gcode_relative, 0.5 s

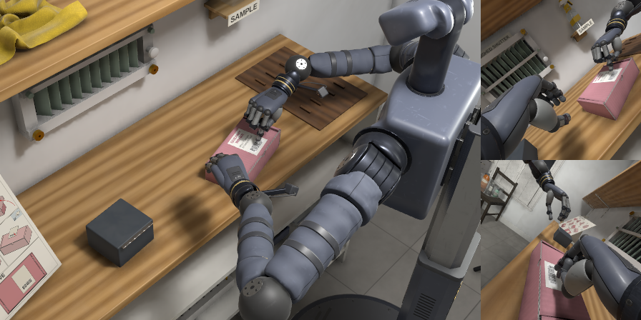R 449 -60 951, 7 52 -85, 11 84 53, 0, tips 21 44 80, 17 47 124, 6 44 74, -10 40 66, -22 38 60. L 421 156 1003, 45 -35 -82, -65 50 -58, 24, tips 15 -27 124, 21 -66 125, 4 -66 125, -13 -67 121, -28 -69 109. Base. Camera -165 1223 2268, 33 -63 -70, -87 -50 5

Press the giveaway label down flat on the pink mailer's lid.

T1 G91 G1 X14.5 Y-56.5 Z49.9 A-6.4 B1.4 C-11.2 S0.0
T2 G91 G1 X0.1 Y-0.1 Z0.4 A0.0 B0.0 C0.0 S80.7
T2 M100 (thumb) 0.0 19.6 0.2
T2 M100 (index) 0.0 -20.1 0.1
T2 M100 (middle) 0.0 -20.3 0.2
T2 M100 (ring) -0.1 -22.1 0.1
T2 M100 (little) -0.5 -19.5 -2.8
